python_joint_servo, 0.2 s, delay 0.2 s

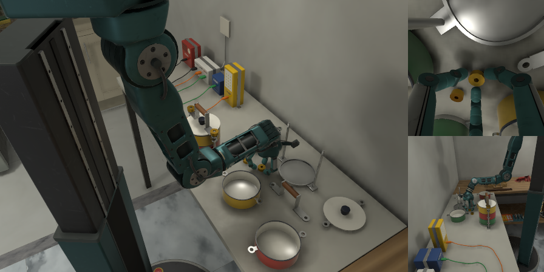R joints -38 7 85 27 -56 148, 356 294 20, -8 9 -99, -43 -90 -5, 32, tips 0 -24 152, 21 12 152, -21 12 152. Torso joints 836. Base. Camera 231 -504 860, -7 75 -66, 100 6 -4
arm.servo_j([-0.669, 0.115, 1.476, 0.470, -0.976, 2.583])
arm.gripper.move(0.032)
arm.move_thumb(0.000, -0.024, 0.152)
arm.move_index(0.021, 0.012, 0.152)
arm.move_middle(-0.021, 0.012, 0.152)
torso.move(0.836)
base.move(0.000, 0.000, 0.000)

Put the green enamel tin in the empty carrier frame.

arm.servo_j([-0.749, 0.184, 1.635, 0.313, -1.129, 2.787])
arm.gripper.move(0.038)
arm.move_thumb(0.000, -0.028, 0.152)
arm.move_index(0.025, 0.014, 0.152)
arm.move_middle(-0.025, 0.014, 0.152)
